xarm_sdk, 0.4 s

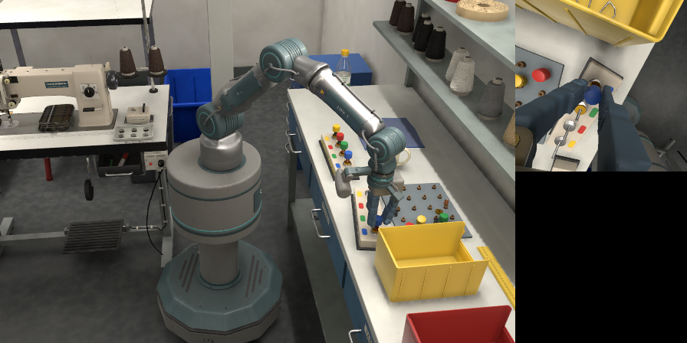R 535 -400 79, -1 -1 -100, -96 -29 1, 24. Camera 357 -1580 1025, -10 82 -56, 99 12 0
arm.set_servo_cartesian([535.4, -400.4, 79.5, 179.4, -0.2, -72.9])
arm.set_gripper_position(226)

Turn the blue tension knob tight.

arm.set_servo_cartesian([538.3, -388.7, 79.9, 179.9, -0.1, -128.1])
arm.set_gripper_position(134)
